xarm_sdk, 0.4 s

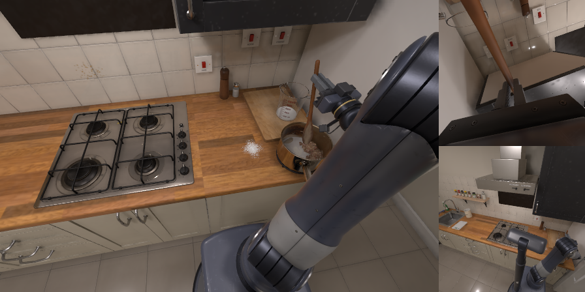R 489 -258 336, 98 15 10, -15 99 1, 10. Base. Head -10 52. Camera 14 139 675, 61 -11 -79, -17 -99 0
arm.set_servo_cartesian([488.9, -257.6, 336.1, 6.8, 84.3, 15.3])
arm.set_gripper_position(77)
base.move(0.0, 0.0, 0.0)
head.move(-9.9, 51.9)

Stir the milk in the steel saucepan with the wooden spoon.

arm.set_servo_cartesian([464.4, -263.5, 302.0, 4.0, 79.7, 14.3])
arm.set_gripper_position(0)
base.move(0.0, 0.2, 0.0)
